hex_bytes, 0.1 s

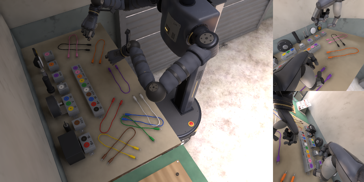R -270 995 1065, -20 95 -24, -20 -28 -94, 12, tips 17 28 106, 17 66 108, 6 44 75, -10 40 66, -21 39 60. L -132 1091 998, -5 92 40, 99 -1 14, 11, tips 17 -28 106, 18 -65 108, 6 -43 74, -10 -40 66, -22 -39 60. Base. Camera 1214, 0 82 57, 100 0 0

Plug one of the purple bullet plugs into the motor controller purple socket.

800800800800800800E118008008008008008008008008008008008008008008007BB8288BE8758256F2E0D800800800800800800800800800800800800800800800800800800
